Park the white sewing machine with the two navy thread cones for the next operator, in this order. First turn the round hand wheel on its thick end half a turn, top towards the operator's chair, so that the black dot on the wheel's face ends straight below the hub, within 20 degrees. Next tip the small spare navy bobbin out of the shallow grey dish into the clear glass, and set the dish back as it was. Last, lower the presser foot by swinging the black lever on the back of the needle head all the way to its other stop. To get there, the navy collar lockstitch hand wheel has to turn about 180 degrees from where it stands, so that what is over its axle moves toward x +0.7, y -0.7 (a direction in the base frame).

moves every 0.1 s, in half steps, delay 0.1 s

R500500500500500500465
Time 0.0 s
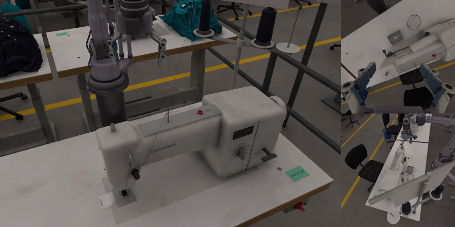C538 R480590417500600500600500494106

R512502506503510498500
R530504515509528495460
R547506524515546493460
R563508531520560489460
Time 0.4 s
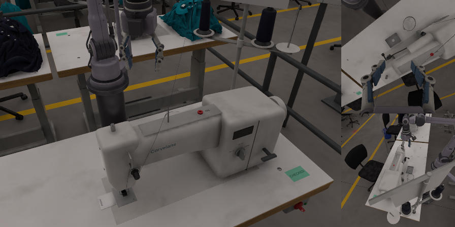C538 R483590418501600503599499485071

R573510537524566488460
R577512538526568487460
R576512537527568489480
R577510536527570489500
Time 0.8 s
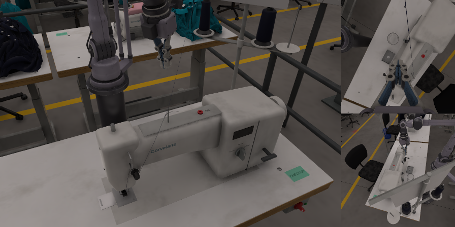C538 R500593427516597517577498436000

R577508533528570490500
R576508534529568492500
R575508533528568493500
R575508530526570494500
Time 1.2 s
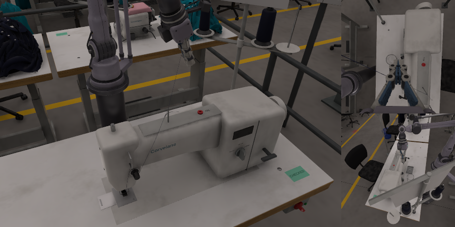C538 R517595434532592524537511408000

R574506528527570496500
R571504528526570497500
R572502527523570497500
R572500527523572497500
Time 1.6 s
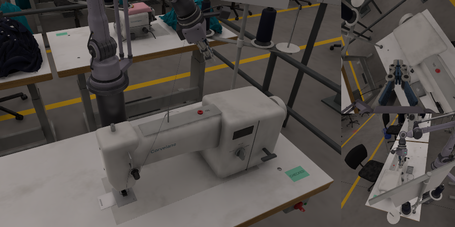C538 R533596440546586520487529405000

R571500528523572497500
R571500528525570496500
R572498529525570493500
R571498531525570493500
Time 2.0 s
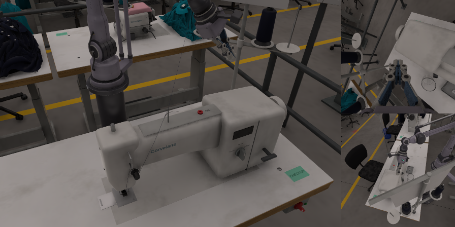C538 R548596446556583508444545431000

R568502530528568493500
R569508532532566492500
R567518529533566494500
R564528528534566498500
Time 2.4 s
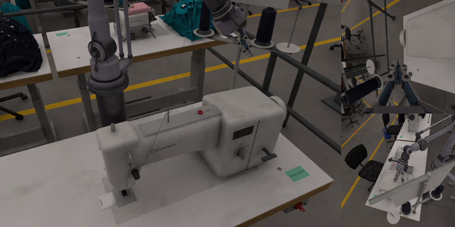C538 R563597452561579496422558476000

R557540523534566501500
R553552519534566504500
R548566513531568506500
R545576508526570507500
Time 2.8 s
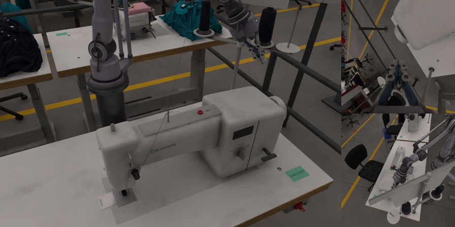C538 R576607457555582487423556530000

R537586501521568507500
R530594496517568505500
R519588495510558503500
R511576494504544502500
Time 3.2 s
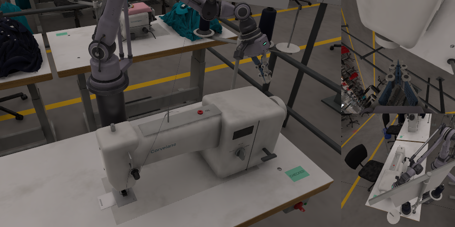C538 R584626457542587474447547570000

R503560495500530500500
R502548496499518498500
R499534498499510498500
R499522498497506500500
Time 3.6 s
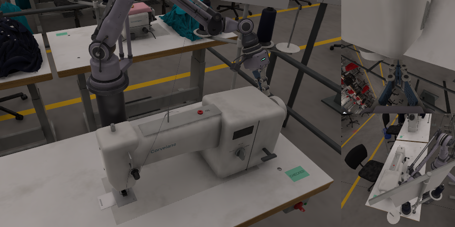C538 R585638456536587466462547580000

R500512500497502500500
R500506500
hold
hold
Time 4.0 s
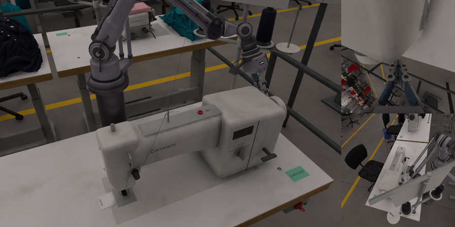C538 R584641456536586464464548580000

R499500498496500498500
R499506486480500491500
R500512474466500483500
R503508478474500487500
R503500488
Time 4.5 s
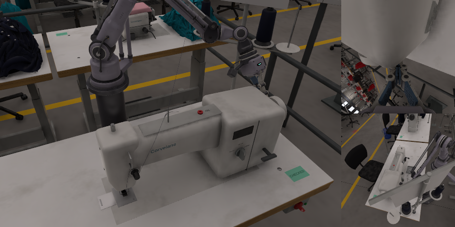C538 R584642453541578453467561572000

R502488493501500502500
R502478496509500505500
R504470492513500507500
R506464488516500508500
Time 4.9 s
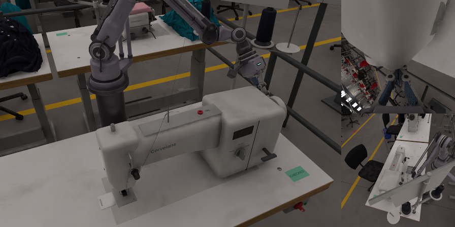C538 R585640451542577452467562572000

R509462480517500509500
R511466476517500509500
R515470470519500508500
R515476468519500508500
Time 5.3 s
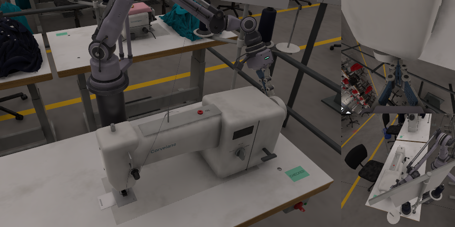C538 R586632448536586463464549579000

R517482463519500508500
R518488462519500508500
R520494458519500508500
R520500458517500509500
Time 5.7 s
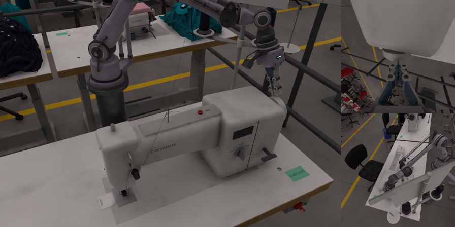C538 R589627442530592476461535585000

R520508458517500509500
R520514461519500508500
R518522462519500508500
R516528469519500508500
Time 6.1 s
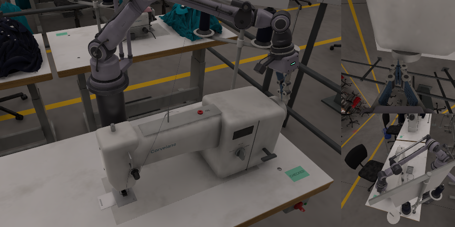C538 R593627433524596489459520589000

R513528477516500508500
R509524485512500506500
R507512489
R507500492
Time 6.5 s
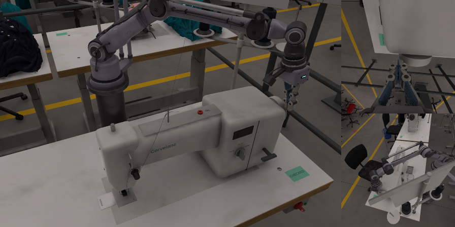C538 R595631427519598499459509591000

R505496493
hold
hold
hold
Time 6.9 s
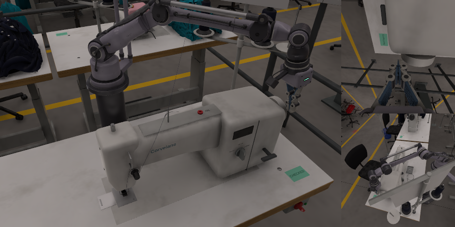C538 R596631426519598500459508591000

R494476512497494500500
R487450526493486498500
R482432545485474497500
R478426559479462496500
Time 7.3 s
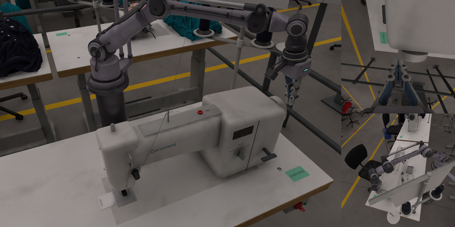C538 R594624429520598498452511587000

R470430568476456499500
R464440564474456500500
R457450562473456501500
R453460556473456504522
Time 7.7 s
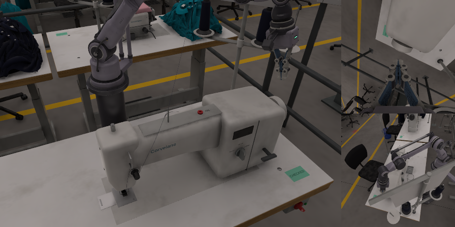C538 R588609443523596487428526564000

R449468548472456507500
R445476544471458508500
R441484535470460511500
R438490529469462512500
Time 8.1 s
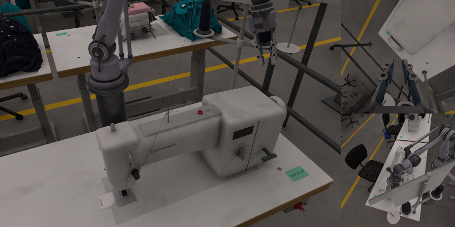C538 R576603454525593474411532531022

R437496520467464516500
R433502512467466519500
R430506502465468520500
R427508495463472522500
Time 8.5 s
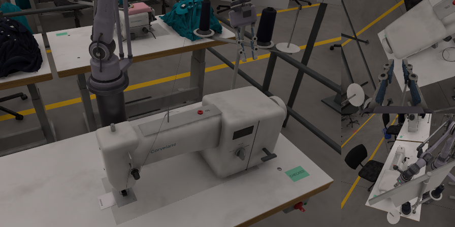C538 R562603457523588458403524499022

R427510489462476526500
R426510485460478527500
R423508480460482527500
R419504475458486528500
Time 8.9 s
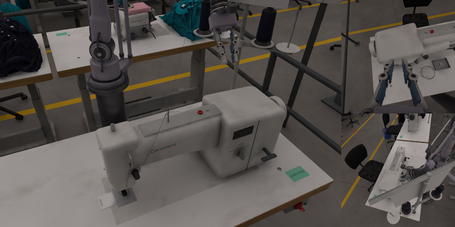C538 R546605455517576437403503476022

R416502475458490528500
R412500476458492528500
R406496478458496531500
R400496480458500531500
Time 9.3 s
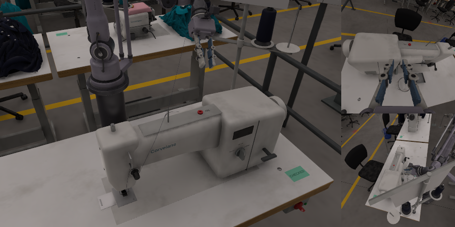C538 R528605450509556418407474472022

R395500487464502529500
R394508495471502528500
R399530502487504528500
R410554506505504529500
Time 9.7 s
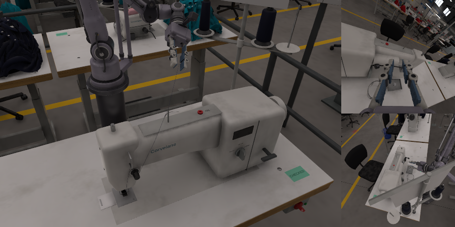C538 R508605448500537407415452481022

R428572506522506528500
R444584504537510527500
R457584501546512525500
R464578500547514521500
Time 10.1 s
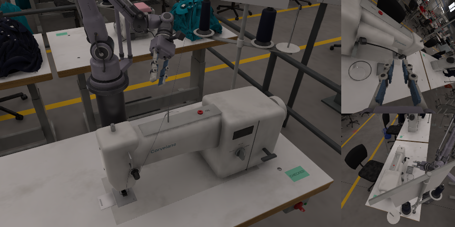C538 R491622449486550415426437475022

R470574501549516517500
R476570499548518513500
R480564498549518507500
R485560497549516504500
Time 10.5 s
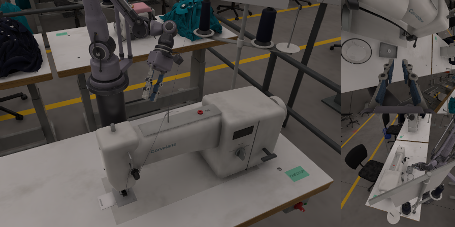C538 R484638448470574440430441461022

R491556495550516498500
R495552491548518493500
R500550487546518487500
R503548482546516481500
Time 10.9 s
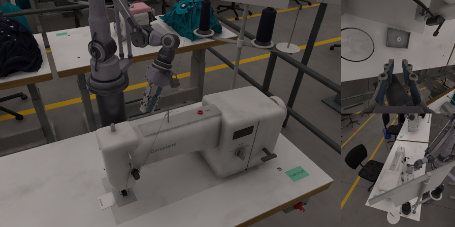C538 R482650447467591475422459452022

R508546471542516476500
R511546463537516473500
R512548460527514473500
R510548464518512478500
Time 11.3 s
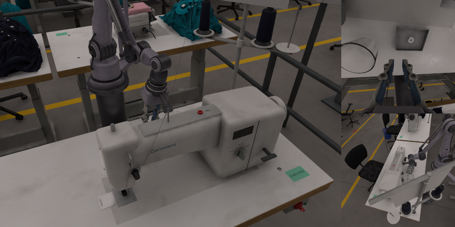C538 R484660440484599507412489454022

R507542474510506487500
R506536482505502493500
R503528490
R501518494
